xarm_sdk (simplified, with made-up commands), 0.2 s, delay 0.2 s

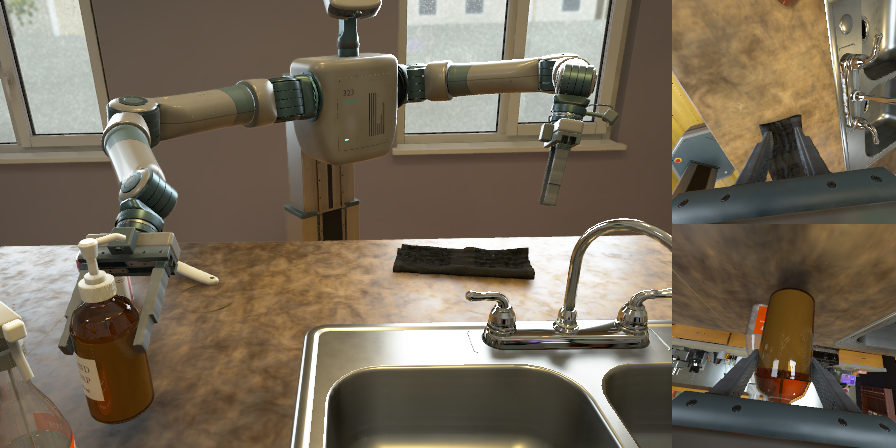R 698 -861 1155, 72 -50 -47, 57 82 0, 85. L 712 52 1155, 12 -36 -93, 66 -66 34, 40. Camera 1354 -935 1541, -77 52 -37, 57 82 -3
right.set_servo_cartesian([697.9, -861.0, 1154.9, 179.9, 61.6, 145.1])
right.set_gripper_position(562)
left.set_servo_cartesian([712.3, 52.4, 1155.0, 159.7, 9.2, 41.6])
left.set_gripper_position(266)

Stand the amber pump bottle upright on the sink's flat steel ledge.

right.set_servo_cartesian([698.7, -854.0, 1160.1, 179.8, 61.9, 145.0])
right.set_gripper_position(523)
left.set_servo_cartesian([711.9, 52.8, 1155.0, 159.7, 9.2, 41.6])
